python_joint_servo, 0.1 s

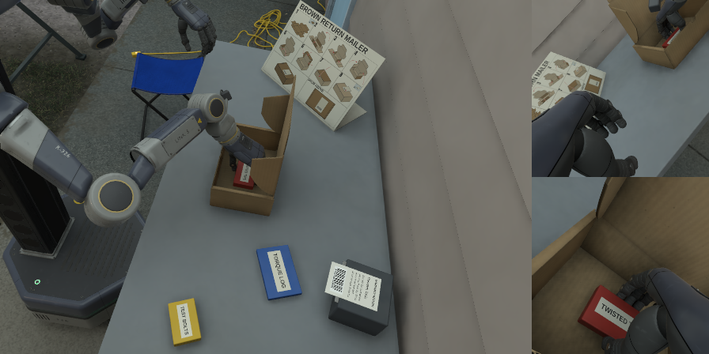R joints 10 63 -79 76 28 -77 66, 577 11 840, 0 0 -100, 100 -1 0, 50, tips 15 16 124, 21 81 126, 4 81 125, -12 81 122, -27 78 109. L joints 98 40 -56 125 70 -95 -18, 363 336 961, 13 -5 -99, -93 33 -14, 40, tips 15 -19 124, 21 -74 126, 4 -75 125, -12 -75 122, -28 -77 109. Torso joints 539. Base. Camera 584 -675 1663, 5 63 -77, 98 11 15
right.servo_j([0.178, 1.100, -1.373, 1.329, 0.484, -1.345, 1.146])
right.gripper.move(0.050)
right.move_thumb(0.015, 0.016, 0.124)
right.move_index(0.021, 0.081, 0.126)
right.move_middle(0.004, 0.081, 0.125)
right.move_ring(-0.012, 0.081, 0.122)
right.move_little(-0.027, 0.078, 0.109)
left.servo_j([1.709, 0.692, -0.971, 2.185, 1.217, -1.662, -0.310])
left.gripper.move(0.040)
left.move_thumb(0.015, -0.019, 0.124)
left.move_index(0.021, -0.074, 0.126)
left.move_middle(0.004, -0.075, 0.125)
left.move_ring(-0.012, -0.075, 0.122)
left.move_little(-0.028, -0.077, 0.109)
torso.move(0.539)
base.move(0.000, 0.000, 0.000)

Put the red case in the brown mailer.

right.servo_j([0.181, 1.100, -1.372, 1.330, 0.485, -1.344, 1.143])
right.gripper.move(0.035)
right.move_thumb(0.015, 0.033, 0.121)
right.move_index(0.021, 0.071, 0.125)
right.move_middle(0.004, 0.076, 0.125)
right.move_ring(-0.013, 0.078, 0.121)
left.servo_j([1.710, 0.691, -0.971, 2.189, 1.217, -1.664, -0.308])
left.move_thumb(0.015, -0.020, 0.125)
left.move_index(0.021, -0.075, 0.126)
